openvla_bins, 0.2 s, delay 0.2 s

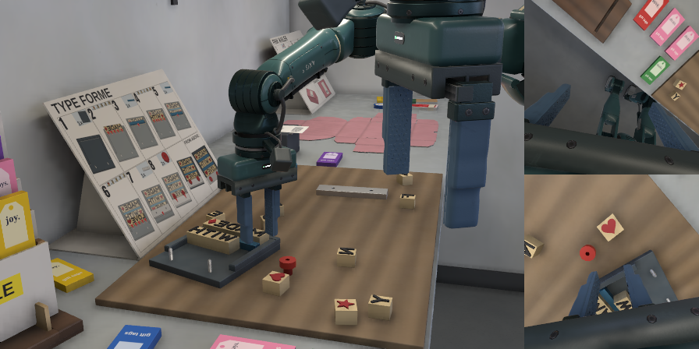R -4 84 890, 2 95 30, -81 19 -55, 35. L 122 5 447, 3 95 30, -14 -29 95, 110. Base. Camera 430, -3 -95 -30

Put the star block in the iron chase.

154 136 96 128 170 142 81 128 128 128 128 128 128 255 128 128 128
